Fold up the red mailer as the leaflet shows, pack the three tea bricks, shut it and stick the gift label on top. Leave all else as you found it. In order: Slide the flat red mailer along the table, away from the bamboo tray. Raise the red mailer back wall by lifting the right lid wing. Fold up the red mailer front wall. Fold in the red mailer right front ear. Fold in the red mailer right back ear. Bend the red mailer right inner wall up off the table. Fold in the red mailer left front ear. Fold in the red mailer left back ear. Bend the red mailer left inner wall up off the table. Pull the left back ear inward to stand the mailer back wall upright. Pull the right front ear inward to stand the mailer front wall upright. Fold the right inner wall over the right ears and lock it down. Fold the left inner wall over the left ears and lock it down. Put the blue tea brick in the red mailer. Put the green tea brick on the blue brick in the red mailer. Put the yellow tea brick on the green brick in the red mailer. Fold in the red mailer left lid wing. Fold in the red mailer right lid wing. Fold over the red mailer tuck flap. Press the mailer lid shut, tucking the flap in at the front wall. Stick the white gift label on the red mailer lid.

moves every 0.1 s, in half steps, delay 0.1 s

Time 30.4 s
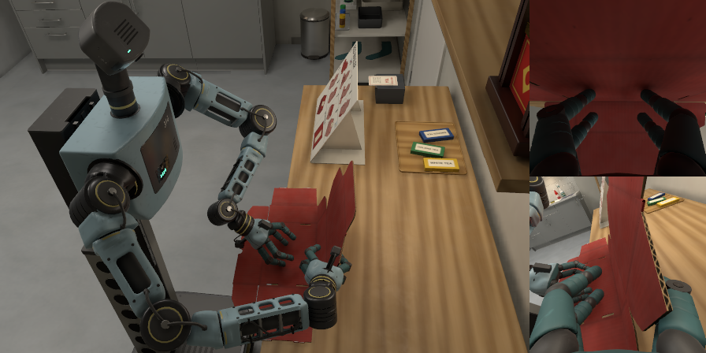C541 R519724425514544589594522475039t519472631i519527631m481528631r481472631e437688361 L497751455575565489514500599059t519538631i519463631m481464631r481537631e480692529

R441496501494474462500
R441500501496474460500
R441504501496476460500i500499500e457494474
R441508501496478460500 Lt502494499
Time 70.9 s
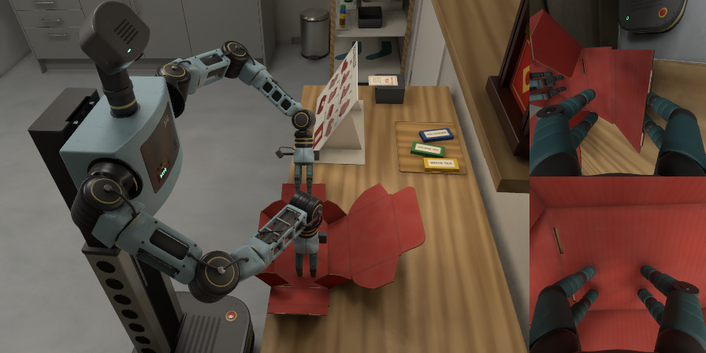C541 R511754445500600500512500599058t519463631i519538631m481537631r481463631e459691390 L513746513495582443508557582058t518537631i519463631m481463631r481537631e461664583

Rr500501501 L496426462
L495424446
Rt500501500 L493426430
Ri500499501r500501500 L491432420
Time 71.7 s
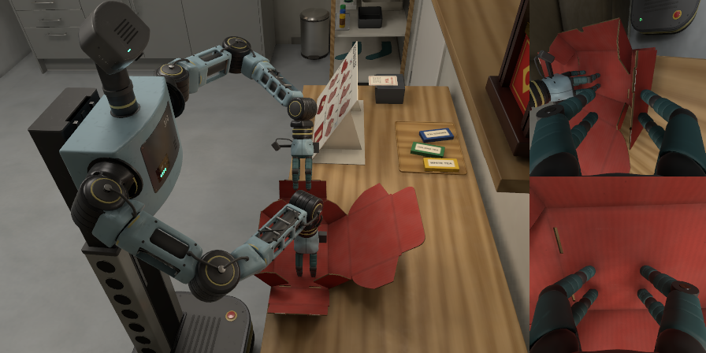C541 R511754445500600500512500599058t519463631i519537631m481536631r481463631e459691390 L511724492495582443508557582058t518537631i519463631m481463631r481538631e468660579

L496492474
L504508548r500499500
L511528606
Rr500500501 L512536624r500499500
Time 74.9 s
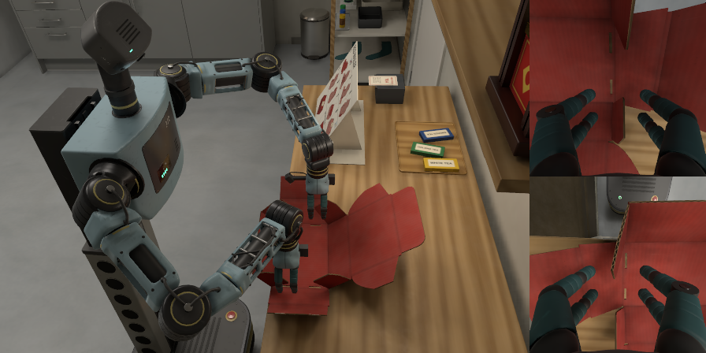C541 R497741424500600500510500599058t519463631i519537631m481538631r481463631e446686367 L522741486500600500510500600058t518537631i519463631m481463631r481537631e488661550

hold
hold
hold
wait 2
R496498499 L496498503
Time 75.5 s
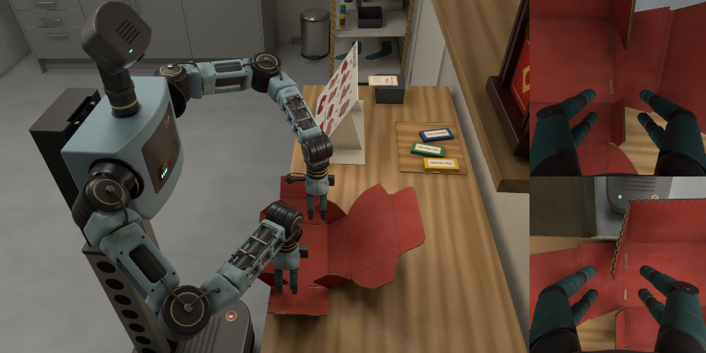C541 R497742424500600500510500599058t519463631i519537631m481538631r481463631e446686367 L521741486500600500510500600058t518537631i519463631m481463631r481537631e488661550

hold
R496498499
L498500502
hold
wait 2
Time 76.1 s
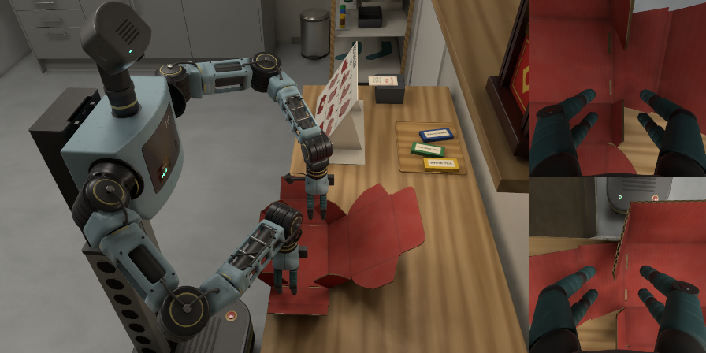C541 R497741424500600500510500599058t519463631i519537631m481538631r481463631e446686367 L521741486500600500510500600058t518537631i519463631m481463631r481537631e487661551

Lt500493500i500507500m500514500r500486500
Lm500515499
Lm500516498r500484498
Lm500516497r500485498
Li500502500m500514497r500486497
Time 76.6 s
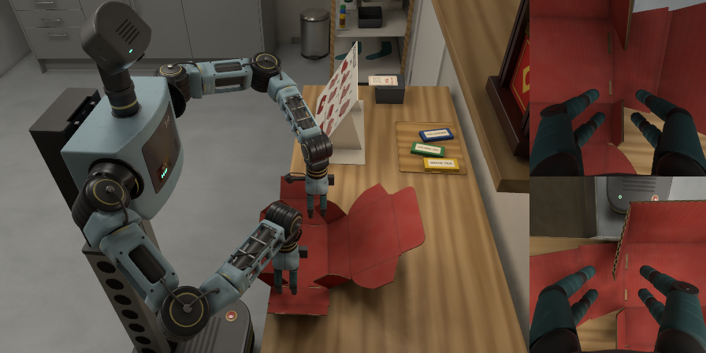C541 R497741424500600500510500599058t519463631i519537631m481538631r481463631e446686367 L521741486500600500510500600045t518530631i519469631m481478630r481523631e487661551

Lm500513498r500487498
Lm500512497r500487497
Lm500512497r500488497
Lr500489497
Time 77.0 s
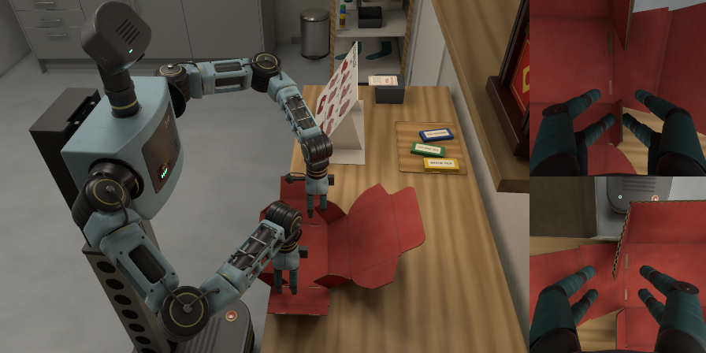C541 R497741424500600500510500599058t519463631i519537631m481538631r481463631e446686367 L521741486500600500510500600044t518530631i519470631m481492628r481509628e487661551

Lm500512496r500488496
Lm500513495
Lm500514493r500488495
Lm500516491
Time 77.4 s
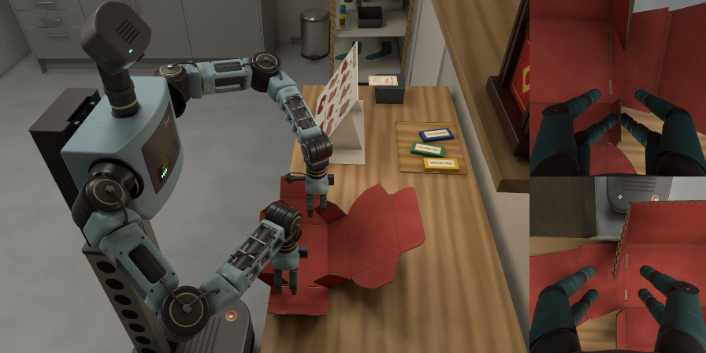C541 R497741424500600500510500599058t519463631i519537631m481538631r481463631e446686367 L521740486500600500510500600044t518530631i519470631m481494629r481508629e487661551

hold
Rt500517500i500487501r500507501 Lm500516491
Rt500521501i500486500
Rt500521499i500484498r500506500
Rt500521497i500484497
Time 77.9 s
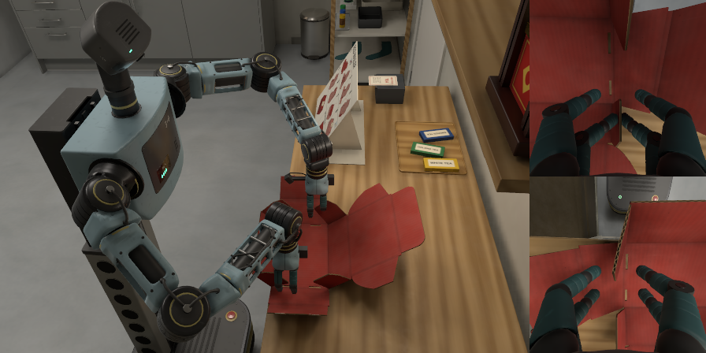C541 R497741424500600500510500599032t519479632i519527632m481538631r481468631e446686367 L521741486500600500510500600044t518530631i519470631m481494628r481508629e487661551

Rt500517496i500485497
Ri500487498
Ri500488497
Rt500504499i500488497
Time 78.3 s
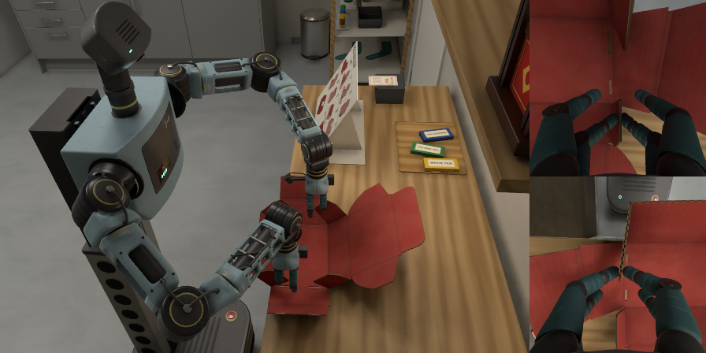C541 R497741424500600500510500599000t519496629i519513629m481538631r481470631e446686367 L521741486500600500510500600044t518530631i519470631m481494628r481508629e487661551

Rt500506498i500488496
Rt500509496
Rt500511494i500489496
Rt500513493
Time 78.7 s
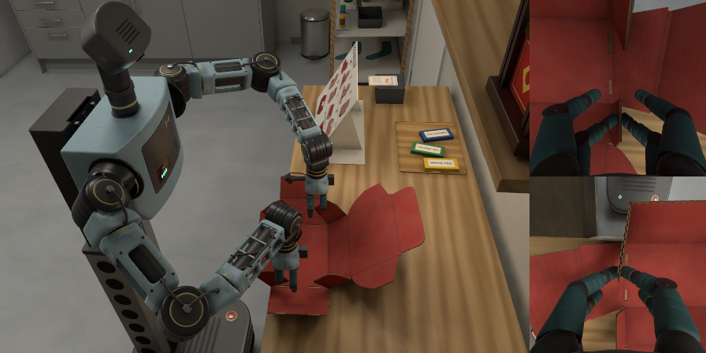C541 R497741424500600500510500599000t519496629i519511629m481538631r481470631e446686367 L521741486500600500510500600044t518530631i519470631m481494628r481508629e487661551

Rt500515491
hold
hold
hold
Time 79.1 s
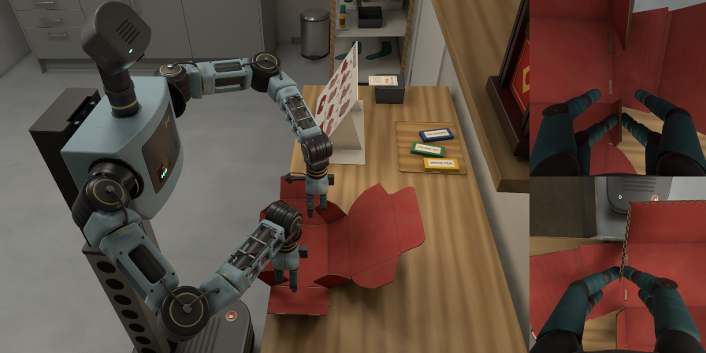C541 R497741424500600500510500599000t519498628i519512630m481538631r481470631e446686367 L521741486500600500510500600044t518530631i519470631m481494628r481508629e487661551

R512508500 L478506502
R527518502 L460512504
R536524510 L446522503
R535526519 L447530498
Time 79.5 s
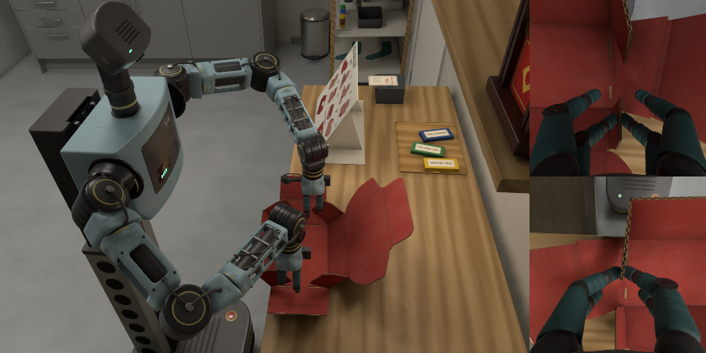C541 R500744424499600500510500599000t519499628i519513630m481538631r481470631e448687369 L517742486501600500510500600044t518530631i519470631m481495628r481509630e487662553

R529524532 L455530483
R522524537 L462528468
R518528536 L471530460
R514532526 L477532461
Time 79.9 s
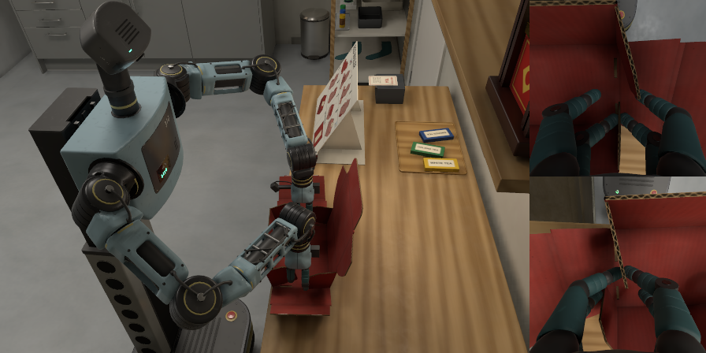C541 R505748430499600500510500599000t518500627i519514631m481538631r481470631e452689375 L510747482501600500510500600044t518530631i519470631m481495628r481509630e487665550

R511526516t500498501 L486526474
Rt501496502
Rt502496502
Rt502501500r500501500 L494504499t500499500m500507497
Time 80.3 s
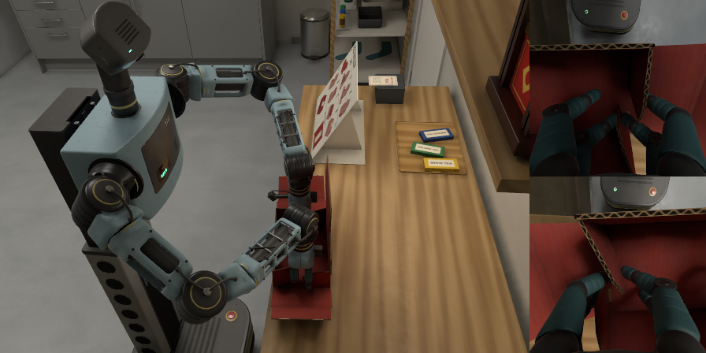C541 R506751432499600500510500599000t519493630i519509629m481538631r481469631e453690378 L509750479501600500509500600044t518531631i519470631m481496627r481511630e488666547

Rt502507498r500502500 Lt500498500m500510495
Rt501513495r500504500 Lt500497500m500514493
Lt500483500i500511501m500515492
Lt500482500i500518496m500515491
Rt498508496r500501500 Lt500486500i500518495m500515490
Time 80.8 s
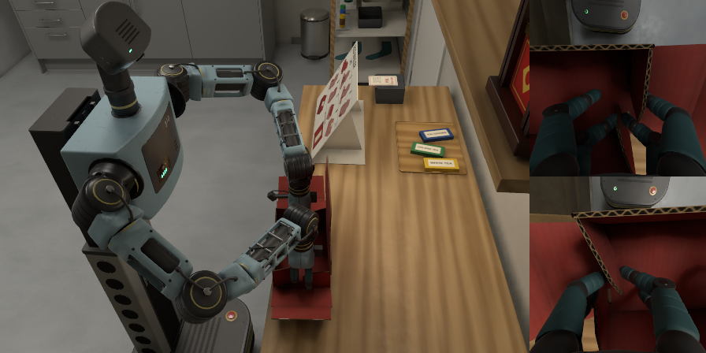C541 R506751432500600500510500599000t519495630i519510630m481538631r481470631e453690378 L509750479501600500509500600033t518523632i519474632m481497627r481511630e488666547

Rt498510493 Lt500497501i500517494r500484493
Rt498513490 Lt500502501i500517493m500515490
Rt499516488 Li500516492r501483493
Rt500518487r500502500 Lt500492498i500515491r500484493
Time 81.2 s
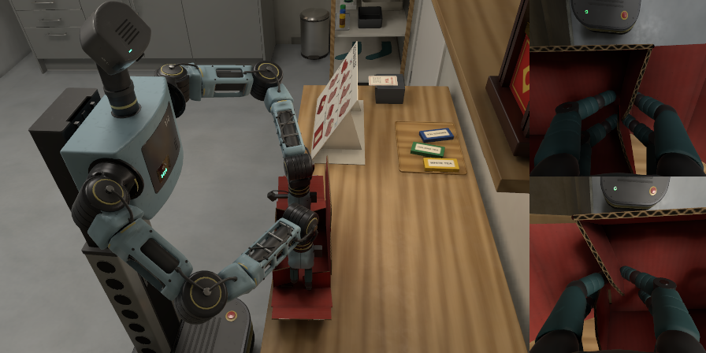C541 R506751432500600500510500599000t517496628i519510630m481538631r481470631e453690378 L508750479501600500509500600006t518517633i519495625m481497627r481511630e488666547

Rt502520488 Li500514490
Li500512490m500503499
Li500514489m500506498
Li500513490m500509497
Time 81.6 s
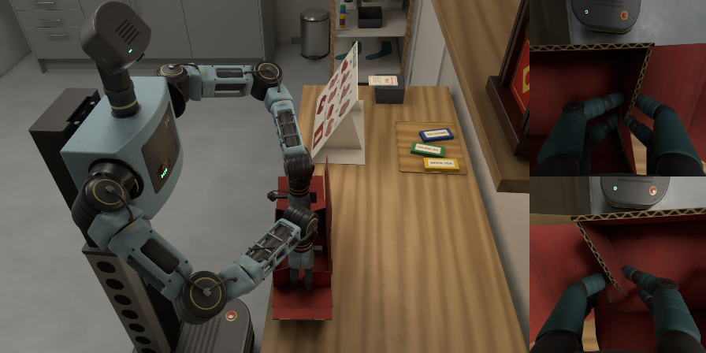C541 R506751431500600500510500600000t518499627i519513630m481538631r481470631e453690378 L508750479501600500509500600000t518516633i519502621m481496627r481511630e488666547

Rt501499502r500500499 Lm500513494
Rt502498503 Lm500514493
Rt503498503 Lm500515491
Rt502502501 Lm500516491
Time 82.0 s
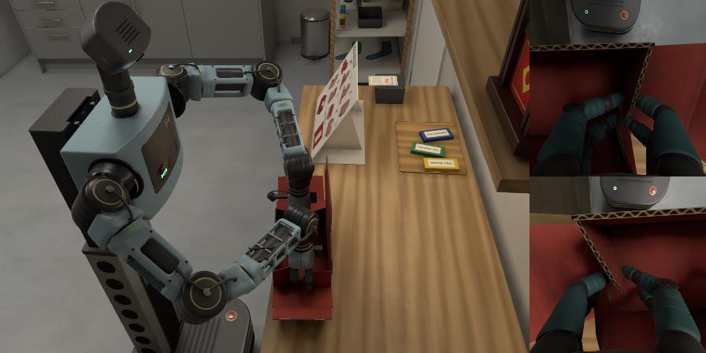C541 R506751432500600500510500599000t518495630i519511630m481538631r481469631e453690378 L508750479501600500509500600000t518516633i519502620m481496628r481511630e488666547

Rt501503499i500496498r500501500
Rt499503498i500502500r500501500 L496504503
R498472500t499500497i500505500m500503500r500498500
R498428500t499498498i500506500m500505500r500496500
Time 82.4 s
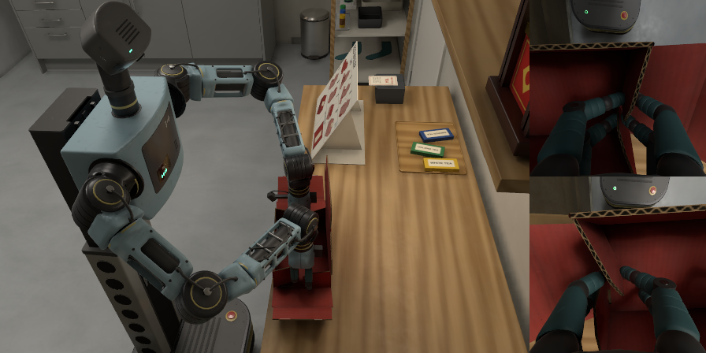C541 R506751432500600500510500599001t519494631i519511630m481538631r481469631e453690378 L508750479501600500509500600000t518516633i519502620m481497627r481511630e488666547

R499388496t500481500i500517501m500512500r500488501
R496372490504500499500t500468500i500524501m500517500r500483500
R496384462516498499500t500474501i500520501m500511500r500488500
R492412424532498499500m500503499r500497499
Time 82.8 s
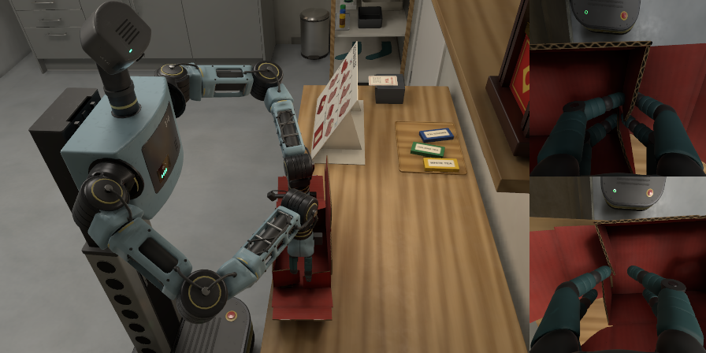C541 R506734431501600501510499599041t519471631i519529631m481550632r481457631e454684373 L508750479501600500509500600000t518517633i519503620m481497627r481511630e488666547

R488442388546498499500m500495499r500504500
R487464368554498497500m500492499r500508500e394476396
R485476361558496497500m500491500r500507500 L498504500
R487482360558496495500m500490500r500505500
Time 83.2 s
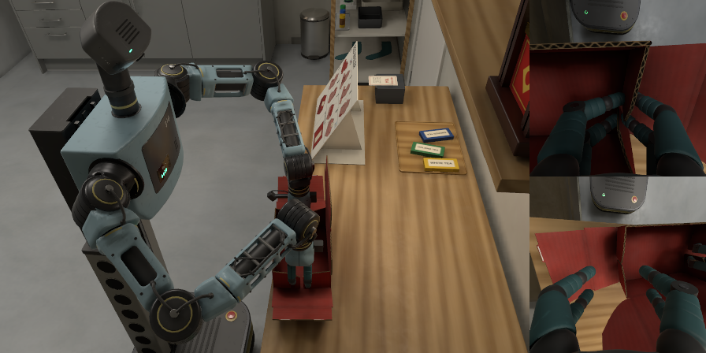C541 R505724414501596528508472596057t519463631i519536631m481547631r481459631e437680356 L508750479501600500509500600000t518517633i519503620m481497627r481511630e488667547

R488506376554498493500m500491500
R492544398544500495500m500494500
R493580430532500497500
R496600460520500499500
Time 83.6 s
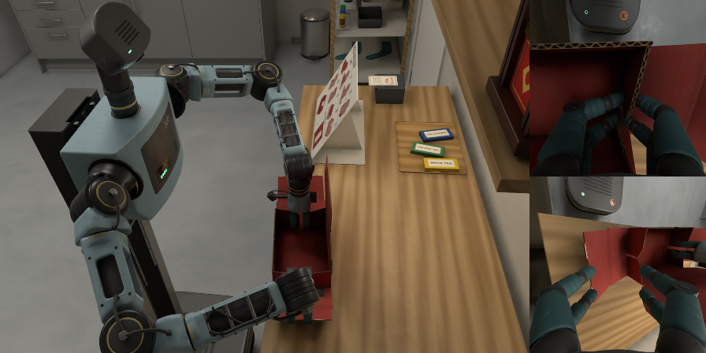C541 R503726394504583556506444583057t519463631i519537631m481538631r481462631e425680350 L508750479501600500509500600000t518517633i519503620m481497627r481511630e488667548

R497596496512500498500
R501582530510500498500
R500556540508500499500
R499530531
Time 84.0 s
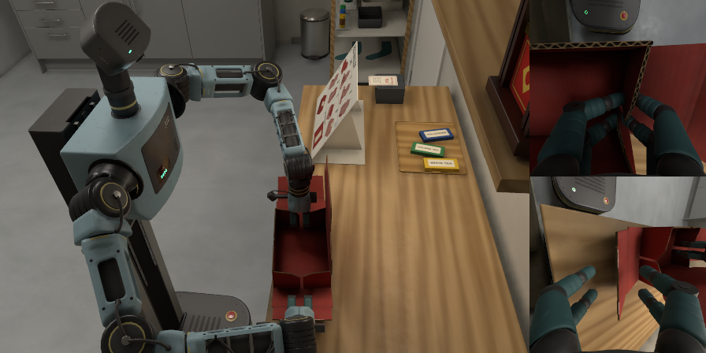C541 R503742393504577563505437577057t519463631i519537631m481537631r481462631e426686354 L508750479501600500509500600000t518517633i519503620m481497627r481511630e488667547

R498510514
hold
hold
R501496504
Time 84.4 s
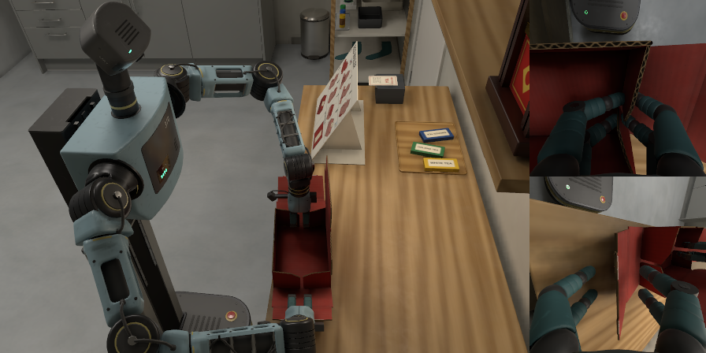C541 R503744396504577564505436576057t519463631i519537631m481537631r481462631e426687354 L508750479501600500509500600000t518517633i519503620m481497627r481511630e488667547

R504480526
R508460549500498500500
R508442563
R506430564
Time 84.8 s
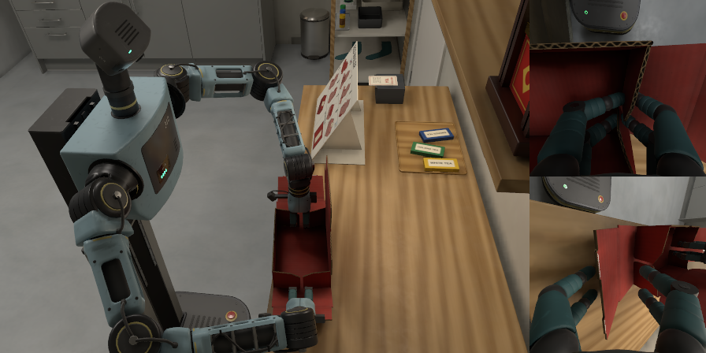C541 R504739402504577564505436577057t519463631i519537631m481537631r481462631e427687355 L508750479501600500509500600000t518517633i519503620m481497627r481511630e488667547

R504428564e518484499
R503430566
R502436573496500501500 L498502502499500494500
R503442581490500500500 L496500503498500488500e501490504
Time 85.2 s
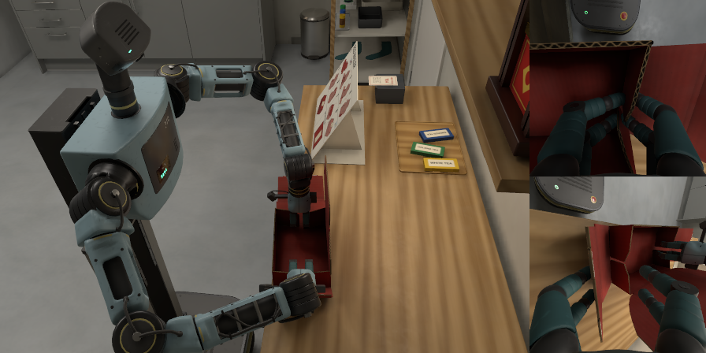C541 R505727413504577563505437577058t519463631i519537631m481537631r481462631e430684355 L508750479501600500509500600000t518517633i519503620m481497627r481511630e488666547

R502450589484500501500 L496498503498500488500
R503462595478500502500
R504478601474500502500
R505494603472498501500r500501500
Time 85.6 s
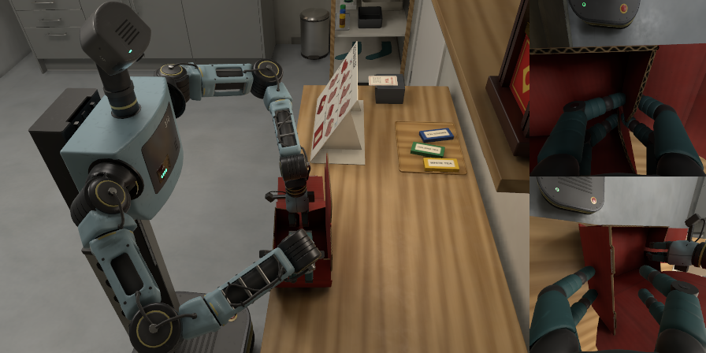C541 R506721428503584553506446584058t519463631i519537631m481537631r481462631e439684360 L508750479506600500509499600000t518517633i519503620m481497627r481511630e488665548

R504516597472500501500
R502538589474500500500t500501500
R502560573478500500500
R500568551482500501500
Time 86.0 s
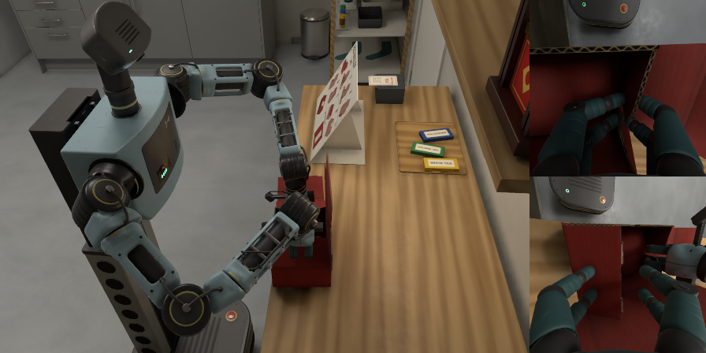C541 R507726443502592539506461592058t519462631i519537631m481537631r481462631e450686370 L508750480506600500509499600000t518517633i519503620m481497628r481512631e488665548

R498534511498500500500r500502500
R495488468514500500500
R495458432526500498500
R494456412532500497500t500499500r500501501
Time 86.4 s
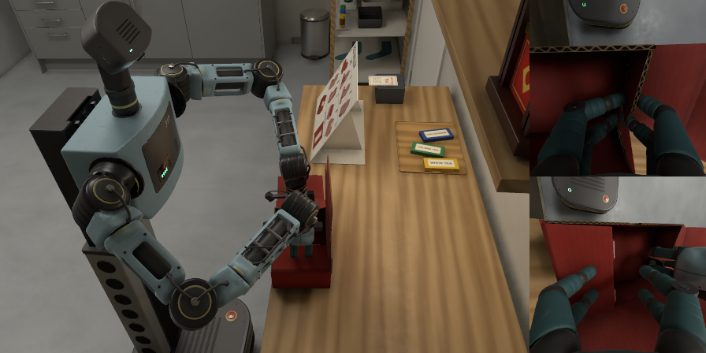C541 R507727442502591542506458591056t519464631i519537631m481537631r481464631e448686369 L508750480506600500509499600000t518517633i519503620m481497628r481511631e488665548

R492466402536500498500r500500501
R492478398538500498500
R493490396538500498500r500499500
R493498394536500496500r500499500
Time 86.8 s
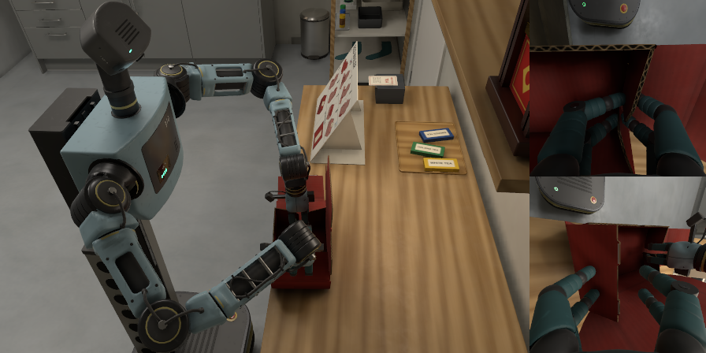C541 R506723425503580560505440580057t519463631i519537631m481537631r481464632e436685358 L508750479506600500509499600000t518517633i519503620m481497628r481511631e488665548

R492500390532500497500r500498500e446486464
R493498392526500498500r500499500
R493496422516500499500
R497496458
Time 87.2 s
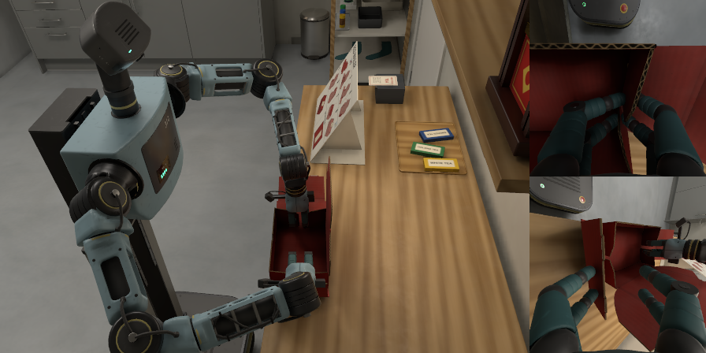C541 R505722408504569572504428569057t519463631i519537631m481537631r481463631e427683353 L508750479506600500509499600000t518517633i519503620m481497628r481511630e488665548

R498498488
R498498500500500500500
hold
hold
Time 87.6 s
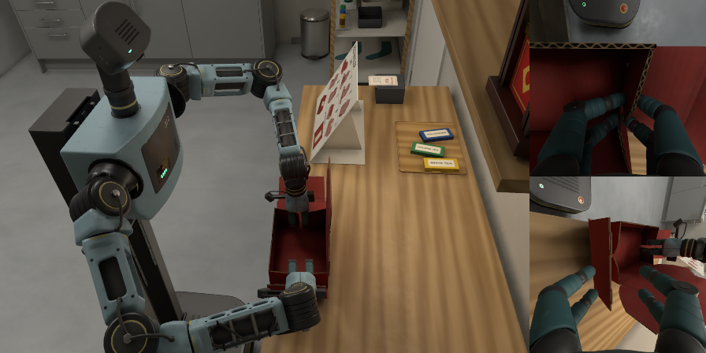C541 R505722406504568573504427568057t519463631i519537631m481537631r481463631e427683352 L508750479506600500509499600000t518517633i519503620m481497628r481511630e488665548

R488506463498502500500
R479514431494504501500
R474526417490506502500
R477538433486504500500
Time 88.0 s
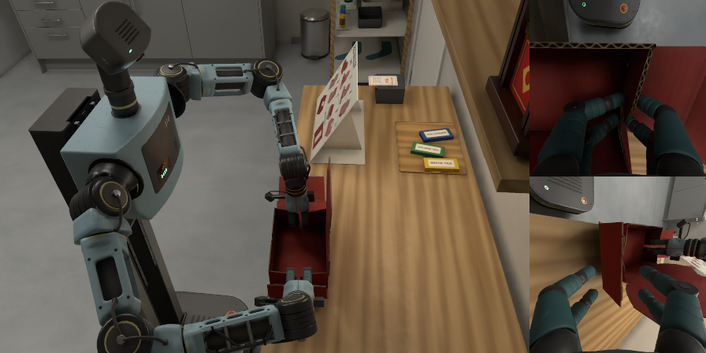C541 R502724397505570571506429570057t519463631i519537631m481537631r481463631e423681350 L508750479506600500509499600000t518517633i519503620m481497628r481511630e488665548

R486552462482502501500
R494562489478502502500
R499554518482500501500
R503534544486500502500
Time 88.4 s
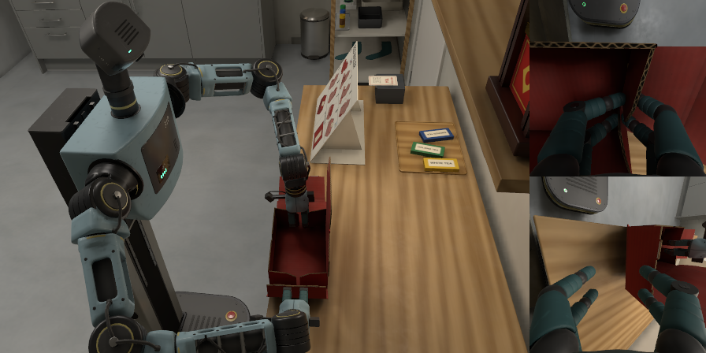C541 R501734393506577563507437577057t519463631i519537631m481537631r481463631e422682350 L508750479506600500509499600000t518517633i519503620m481497628r481511630e488665548

R505502566
R505476582494500501500
R507464592488500500500
R506464600480500501500
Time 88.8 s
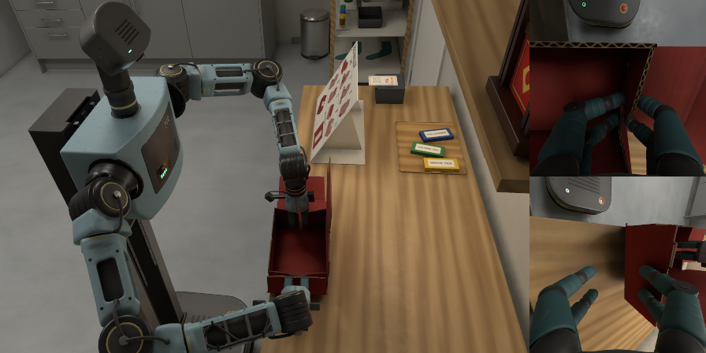C541 R502733405505580559508441580057t519463631i519537631m481537631r481463631e425684352 L508750479506600500509499600000t518517633i519503620m481497628r481511630e488665548

R507474604468500503500e563502528
R509486604460500504500
R507502596456500503500
R508516584454500503500
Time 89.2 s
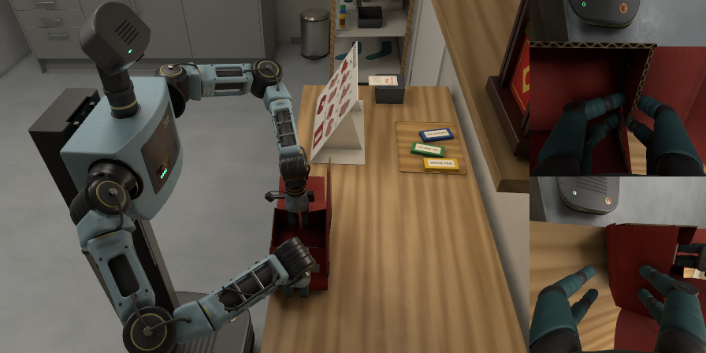C541 R503730422503591541509459591057t519463631i519537631m481536631r481463631e437685358 L508750479506600500509499600000t518517633i519503620m481497628r481511630e488665548

R504528562452500502500
R503536544452500504500
R500540526452500504500
R501538516454500503500i500501500m500502500
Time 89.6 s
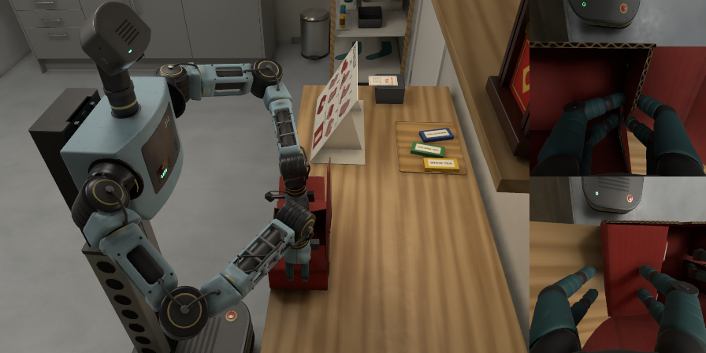C541 R504736430501599514509486599057t519463631i519536631m481536631r481463631e449686369 L508750479506600500509499600000t518517633i519503620m481497628r481511630e488665548

R499528506466500502500m500502501
R498514502
Ri500501500
hold
